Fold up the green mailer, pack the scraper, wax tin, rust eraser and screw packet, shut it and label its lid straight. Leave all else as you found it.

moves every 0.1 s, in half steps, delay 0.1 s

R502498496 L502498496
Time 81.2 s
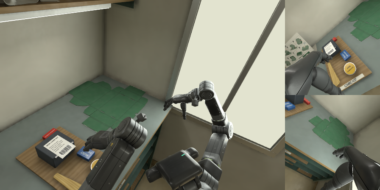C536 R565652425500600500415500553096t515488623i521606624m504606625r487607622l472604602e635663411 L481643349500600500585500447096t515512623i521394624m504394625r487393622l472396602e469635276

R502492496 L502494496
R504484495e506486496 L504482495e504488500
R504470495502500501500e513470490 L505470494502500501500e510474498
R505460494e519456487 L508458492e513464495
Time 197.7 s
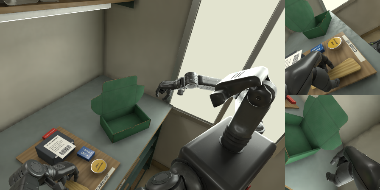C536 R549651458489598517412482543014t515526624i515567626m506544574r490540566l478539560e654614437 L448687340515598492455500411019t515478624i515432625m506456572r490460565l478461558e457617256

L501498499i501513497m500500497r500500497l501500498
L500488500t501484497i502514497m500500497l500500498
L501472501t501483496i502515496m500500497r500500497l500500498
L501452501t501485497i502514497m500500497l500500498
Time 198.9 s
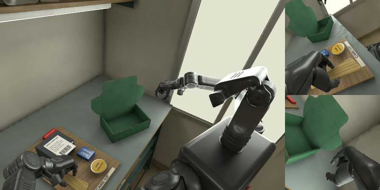C536 R548651458489598517412483543014t515526624i515567626m506544574r490540566l478539560e654614437 L448675339516598492455500411019t515477624i515431626m506455564r490459558l478459552e458614254

L504444504500498500500
R501498501 L512426525500490500500
L522426548500482500500
L534450575500472500500
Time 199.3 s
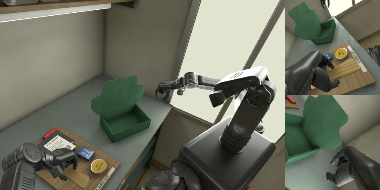C536 R548651458489598517412483543014t515526624i515567626m506544574r490540566l478539560e654614437 L450664342516598493459500409019t515477624i515431626m506455564r490458557l478459552e458613254

L541480595500464500500
L545496605500460500500t500489498i501511497r500499499l500500499
L545498605500460500500t501487498i502513497m500500499e469532558
L547498604501460501500t501486497i502514496e469528570
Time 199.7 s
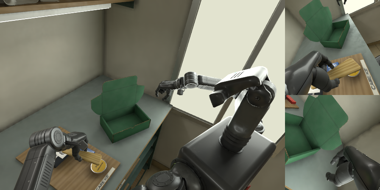C536 R548651458489598517412483543014t515526624i515567626m506544574r490540566l478539560e654614437 L458660361517598496481499402019t515477624i515431625m506455564r490458557l478459552e454618261

L547498604501460501500t501484496i502515496
L547498604501460499500t501482496i502517495l500499500
L547498604501458499500t501480495i503519495
L547498604501458501500
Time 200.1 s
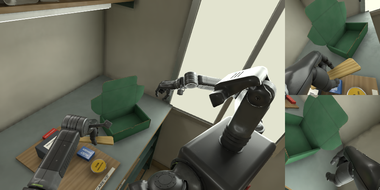C536 R548651458489598517412483543014t515526624i515567626m506544574r490540566l478539560e654614437 L468660381518598501508500400018t515477624i515432625m506455563r490457556l478458551e448624278

L548500602501460501500
L547498604500460500500
L548500602500458500500e507516635
L547498604500458500500
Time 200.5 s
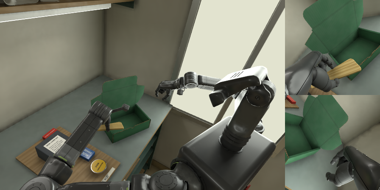C536 R548651459489598517412483543014t515526624i515567626m506544574r490540566l478539560e654614437 L477660402517598506535500406018t514477624i515432626m506455563r490457556l478458551e447631302

L548498602501460501500
L547498601500460500500
L545502600500460500500
L540522588501464501500
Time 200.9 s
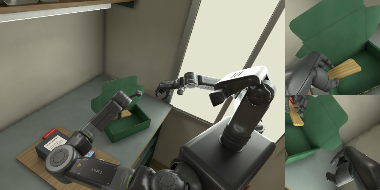C536 R548651459489598517412483543014t515526624i515567626m506544574r490540566l478539560e654613437 L487660422515598510560499420018t514477624i515432626m506455563r490457556l478458551e453633329

L533546571500470503500
L520574539t503481496e535532541
L507588513500492500500e517536506
L499596499e508542488
